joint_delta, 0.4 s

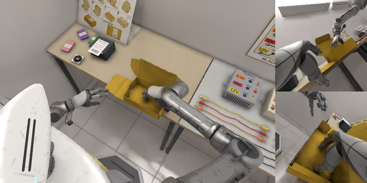R joints 55 42 -76 108 74 -45 -19, 531 -17 819, 1 1 -100, -2 100 1, 56, tips 13 15 134, 26 86 135, 7 87 135, -11 43 71. L joints -20 58 -41 130 71 26 -44, 394 216 841, 68 -45 -57, -48 31 -82, 96, tips 10 4 134, 25 -107 136, 6 -109 136, -10 -44 72. Torso joints 755. Base. Camera 122 -209 1751, 40 28 -88, 55 -84 -2

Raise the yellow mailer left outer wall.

R493497499487513510477497t501503500i499500500m500501500r500500500 L510479482475482508503469t503483500i500516499m500517500r500500500 T499 B500500500
